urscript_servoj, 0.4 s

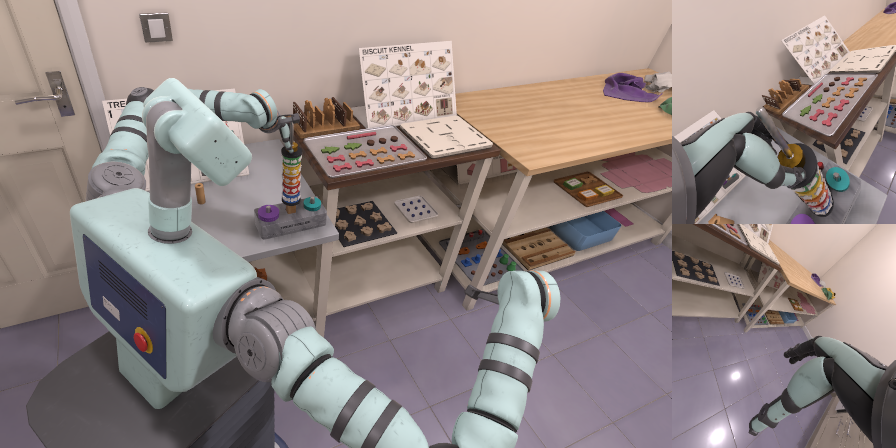R joints -10 83 41 109 110 -89 39, 430 -499 267, 0 0 -100, 100 0 0, 81, tips 13 -10 103, 18 89 104, 3 90 105. L joints 90 69 -60 114 92 -109 147, 579 205 292, 27 -26 -93, -75 -66 -3, 20, tips 13 -16 105, 13 -62 106, 6 -36 62. Torso joints 189. Base. Camera -212 -526 942, 62 43 -65, 62 -78 8
servoj([-0.1734, 1.4569, 0.7212, 1.8972, 1.9180, -1.5599, 0.6776]) # right
rq_move(0) # right
set_thumb([0.013, -0.010, 0.103]) # right
set_index([0.018, 0.089, 0.104]) # right
set_middle([0.003, 0.090, 0.105]) # right
servoj([1.5714, 1.2095, -1.0525, 1.9910, 1.6006, -1.8994, 2.5655]) # left
rq_move(191) # left
set_thumb([0.013, -0.016, 0.105]) # left
set_index([0.013, -0.062, 0.106]) # left
set_middle([0.006, -0.036, 0.062]) # left
set_torso([0.189])
set_base([0.000, 0.000, 0.0000])

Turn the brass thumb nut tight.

servoj([-0.1738, 1.4572, 0.7220, 1.8983, 1.9181, -1.5603, 0.6788]) # right
servoj([1.4672, 1.2655, -0.9435, 1.9865, 1.5427, -1.6594, 2.1818]) # left
rq_move(250) # left
set_thumb([0.014, -0.026, 0.103]) # left
set_index([0.014, -0.051, 0.104]) # left
set_middle([0.006, -0.036, 0.059]) # left
set_base([0.000, 0.000, 0.0002])
